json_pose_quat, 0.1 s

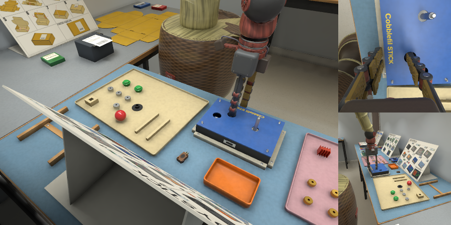R 293 383 56, 0 0 -100, 98 21 0, 46. Camera 764 599 457, -51 -55 -66, -72 69 -1
{"arm": {"position": [0.293, 0.383, 0.056], "rotation": [0.000, 0.630, 0.777, 0.000], "gripper": 0.046}}

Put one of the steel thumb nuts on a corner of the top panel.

{"arm": {"position": [0.294, 0.381, 0.066], "rotation": [0.000, 0.633, 0.774, -0.001]}}
